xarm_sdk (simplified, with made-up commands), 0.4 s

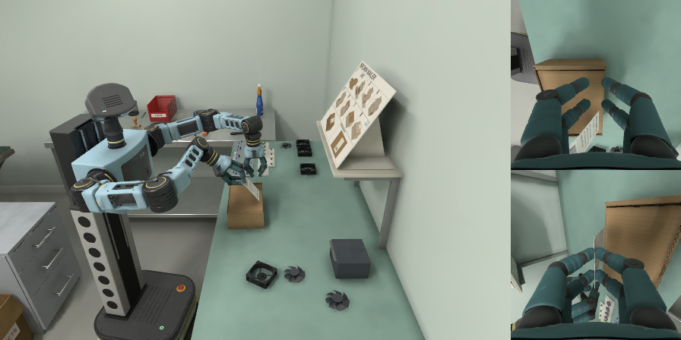R 517 90 985, 73 16 -67, -65 -15 -74, 0, tips 18 -6 131, 19 5 131, -19 4 130, -19 -7 130. L 549 213 952, 5 1 -100, 98 20 5, 15, tips 19 15 131, 19 -17 131, -19 -16 132, -19 17 131. Base. Camera 824 -1064 1698, -18 85 -49, 98 20 -3
right.set_servo_cartesian([516.8, 89.6, 984.6, -132.0, 0.0, -77.2])
right.set_gripper_position(0)
right.move_thumb(18.1, -6.3, 131.0)
right.move_index(18.6, 4.9, 131.1)
right.move_middle(-18.6, 4.2, 129.9)
right.move_ring(-18.6, -7.2, 129.7)
left.set_servo_cartesian([549.1, 213.4, 951.9, 177.2, -0.2, 101.8])
left.set_gripper_position(116)
left.move_thumb(19.0, 14.9, 131.3)
left.move_index(18.6, -16.6, 131.1)
left.move_middle(-18.6, -15.8, 131.7)
left.move_ring(-18.6, 16.5, 131.2)
base.move(0.0, 0.0, 0.0)

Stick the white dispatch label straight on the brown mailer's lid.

right.set_servo_cartesian([508.4, 87.4, 951.7, -132.0, 0.0, -77.1])
right.move_thumb(18.2, 5.1, 126.2)
right.move_index(18.6, -10.3, 123.9)
right.move_middle(-18.6, -7.8, 123.8)
right.move_ring(-18.6, 6.7, 122.0)
left.set_servo_cartesian([545.0, 203.4, 945.9, 177.2, -0.2, 101.8])
left.set_gripper_position(0)
left.move_thumb(19.0, -0.4, 124.0)
left.move_index(18.6, 5.8, 120.6)
left.move_middle(-18.6, 8.2, 120.4)
left.move_ring(-18.6, -5.9, 120.7)
